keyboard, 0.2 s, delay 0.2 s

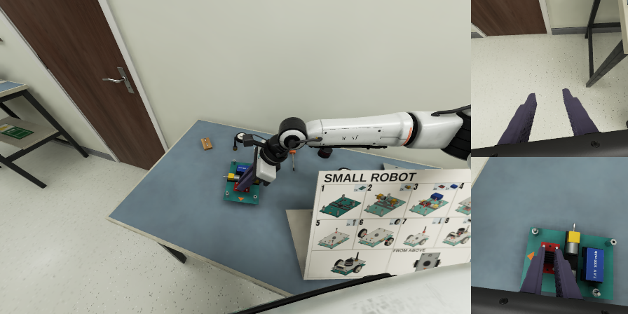R 22 459 315, -43 90 7, 15 0 99, 17. L -682 402 141, 0 88 47, 99 8 -15, 48. Base. Camera 1370, 0 72 70, 100 0 0

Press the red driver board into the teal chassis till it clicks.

R> d2 f3 w1 x17
